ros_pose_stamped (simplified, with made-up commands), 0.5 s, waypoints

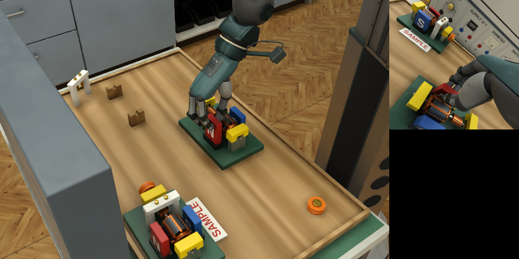R 444 179 87, -8 5 -100, 96 28 -7, 9, tips 15 36 123, 24 60 125, 6 60 125. Base. Camera 630 792 665, -17 -71 -69, -97 24 -1
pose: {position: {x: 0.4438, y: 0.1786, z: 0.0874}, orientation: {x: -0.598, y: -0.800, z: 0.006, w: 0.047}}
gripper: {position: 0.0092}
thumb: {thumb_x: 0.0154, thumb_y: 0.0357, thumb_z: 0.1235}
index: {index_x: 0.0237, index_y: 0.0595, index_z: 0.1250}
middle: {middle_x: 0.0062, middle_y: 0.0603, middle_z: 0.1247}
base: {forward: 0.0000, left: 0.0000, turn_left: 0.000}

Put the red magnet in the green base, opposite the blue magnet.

pose: {position: {x: 0.4429, y: 0.1782, z: 0.0871}, orientation: {x: -0.598, y: -0.800, z: 0.006, w: 0.048}}
gripper: {position: 0.0233}
thumb: {thumb_x: 0.0156, thumb_y: 0.0265, thumb_z: 0.1243}
index: {index_x: 0.0241, index_y: 0.0670, index_z: 0.1254}
middle: {middle_x: 0.0062, middle_y: 0.0677, middle_z: 0.1253}
base: {forward: 0.0001, left: 0.0000, turn_left: 0.000}
